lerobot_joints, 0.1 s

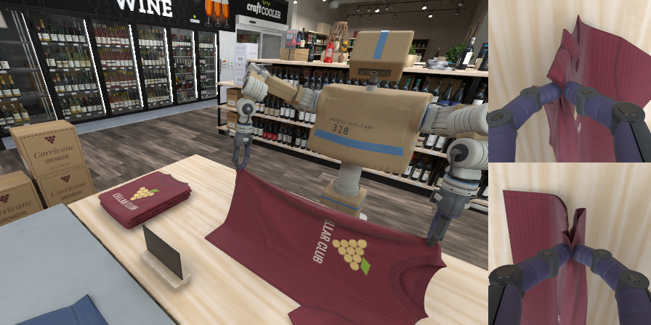R joints 119 32 -120 83 -74 21 -41, 475 -318 1051, 10 0 -99, -100 0 -10, 0, tips 0 -6 146, 0 9 146. L joints 120 30 -122 84 -72 22 -39, 477 304 1050, 10 0 -99, 99 0 10, 0, tips 0 2 145, 0 -14 145. Torso joints 550. Base. Camera 1120 186 1469, -72 -54 -44, -61 79 3
{"right_j1.pos": 119.0, "right_j2.pos": 32.4, "right_j3.pos": -120.5, "right_j4.pos": 83.2, "right_j5.pos": -74.1, "right_j6.pos": 20.9, "right_j7.pos": -41.2, "right_grip.pos": 0, "right_thumb_x.pos": 0.0, "right_thumb_y.pos": -6.3, "right_thumb_z.pos": 145.6, "right_index_x.pos": 0.0, "right_index_y.pos": 8.9, "right_index_z.pos": 145.8, "left_j1.pos": 119.5, "left_j2.pos": 30.1, "left_j3.pos": -121.6, "left_j4.pos": 83.7, "left_j5.pos": -72.4, "left_j6.pos": 21.6, "left_j7.pos": -38.7, "left_grip.pos": 0, "left_thumb_x.pos": 0.0, "left_thumb_y.pos": 1.5, "left_thumb_z.pos": 144.6, "left_index_x.pos": 0.0, "left_index_y.pos": -14.4, "left_index_z.pos": 145.1, "t1.pos": 550.1, "forward.pos": 0.0, "left.pos": 0.0, "turn_left.pos": 0.0}

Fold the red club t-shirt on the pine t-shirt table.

{"right_j1.pos": 119.3, "right_j2.pos": 29.2, "right_j3.pos": -121.5, "right_j4.pos": 76.3, "right_j5.pos": -74.5, "right_j6.pos": 23.3, "right_j7.pos": -44.8, "right_grip.pos": 0, "right_thumb_x.pos": 0.0, "right_thumb_y.pos": 21.6, "right_thumb_z.pos": 127.1, "right_index_x.pos": 0.0, "right_index_y.pos": -30.2, "right_index_z.pos": 117.8, "left_j1.pos": 119.9, "left_j2.pos": 27.1, "left_j3.pos": -122.6, "left_j4.pos": 77.4, "left_j5.pos": -72.9, "left_j6.pos": 23.7, "left_j7.pos": -42.0, "left_grip.pos": 0, "left_thumb_x.pos": 0.0, "left_thumb_y.pos": -23.2, "left_thumb_z.pos": 127.0, "left_index_x.pos": 0.0, "left_index_y.pos": 23.7, "left_index_z.pos": 121.6, "t1.pos": 550.2, "forward.pos": 0.0, "left.pos": 0.0, "turn_left.pos": 0.0}
